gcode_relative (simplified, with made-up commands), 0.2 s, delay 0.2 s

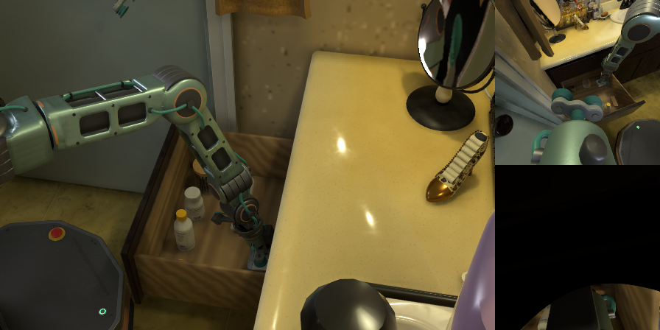R 545 -359 454, 21 -18 -96, -69 -72 -2, 0. L 487 60 960, 46 -71 -52, -88 -30 -38, 40. Camera 23 -1140 1803, 36 57 -74, 83 -55 -3

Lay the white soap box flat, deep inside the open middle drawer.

T1 G91 G1 X2.5 Y-2.5 Z-20.3 A0.3 B0.5 C-0.2 S0.0
